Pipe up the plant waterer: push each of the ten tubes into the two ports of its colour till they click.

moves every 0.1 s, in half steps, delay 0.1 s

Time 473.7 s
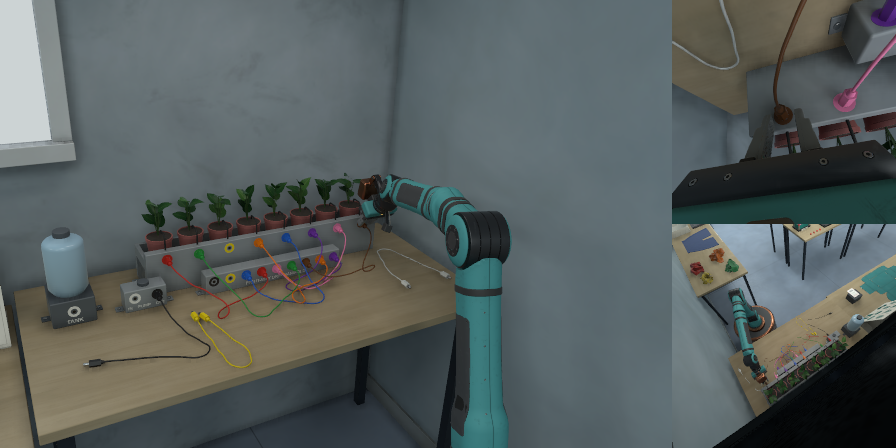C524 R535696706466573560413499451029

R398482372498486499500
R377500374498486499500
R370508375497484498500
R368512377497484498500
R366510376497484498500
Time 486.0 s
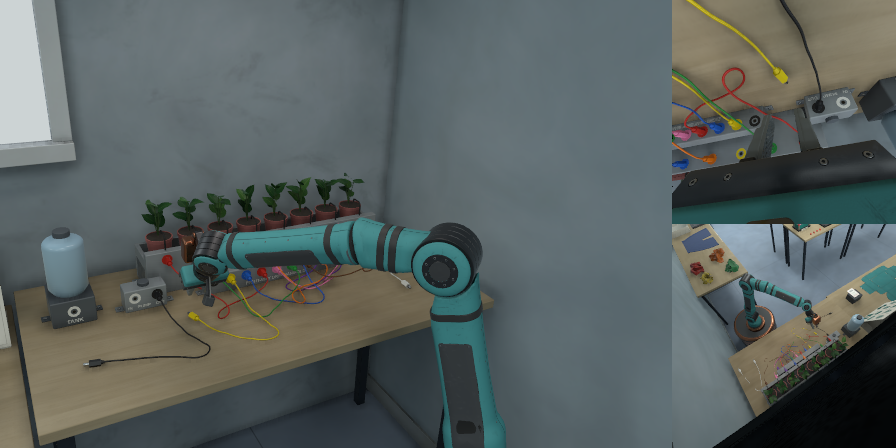C524 R419702594468577555414500450029

R498496503500490500500
R493500508500478500500
R488512516500458500500
R484530521500444500500
R486558520502448501500
R491584513502466501500
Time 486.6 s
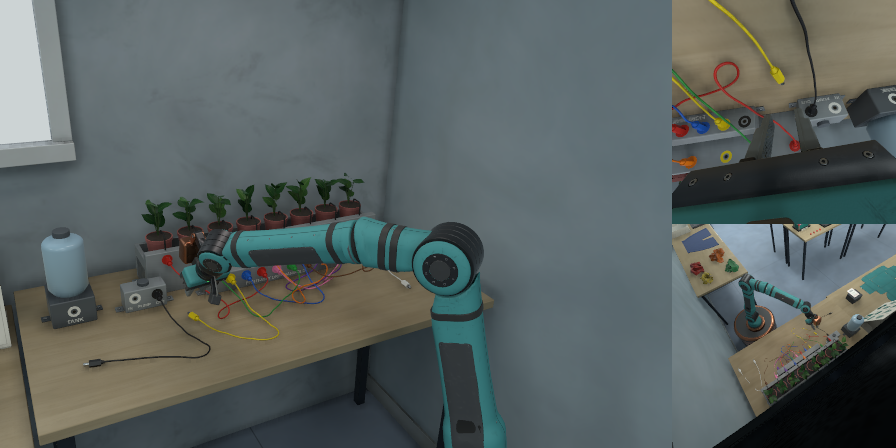C524 R417704595459577549424500435029

R497596506
R501592501
R503572500
R504550499
R502526499
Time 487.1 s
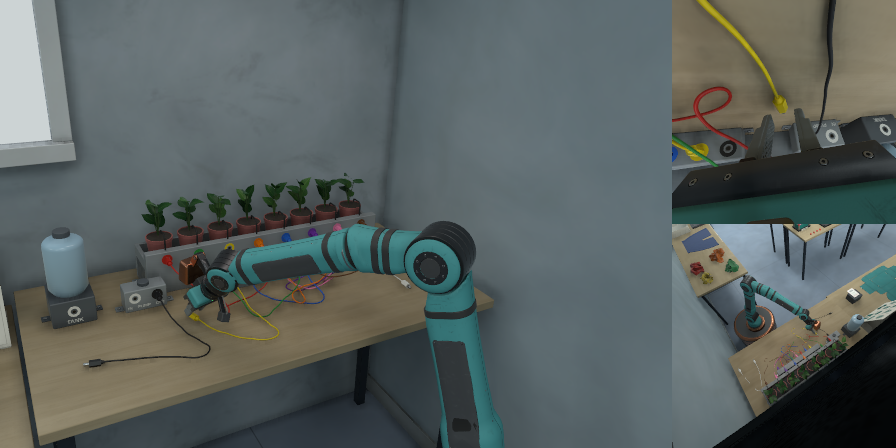C524 R416722597452577542434500425029

hold
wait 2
R503498500
hold
hold
R503496500500500500471
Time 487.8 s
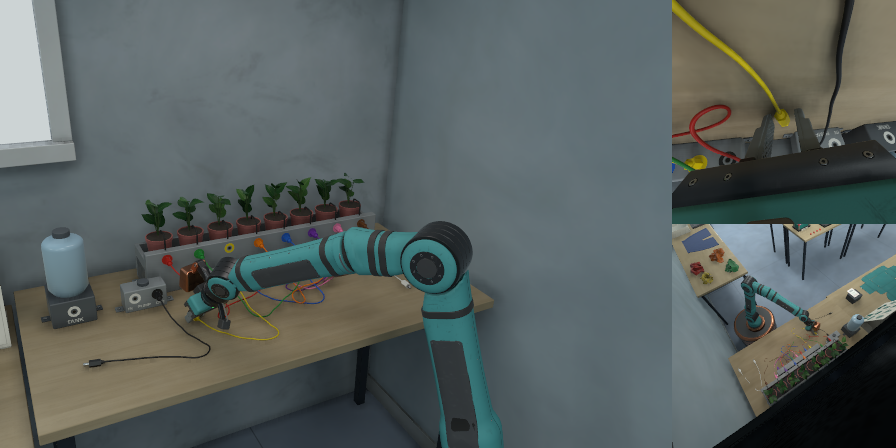C524 R415725597452577542434500425029

hold
hold
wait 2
R507488496
R515476490
R528448478
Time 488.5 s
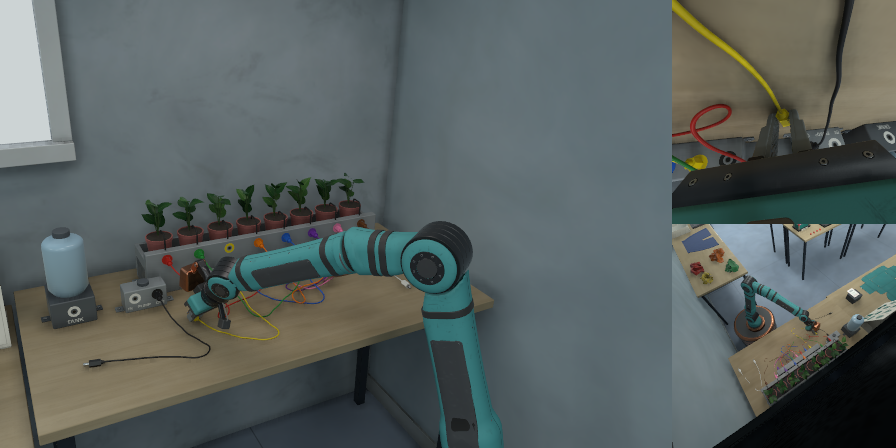C524 R416725597452577542434500425016

R543420465
R557392456
R567378455498502501500
R572378488500508500500
R573390532500514500500
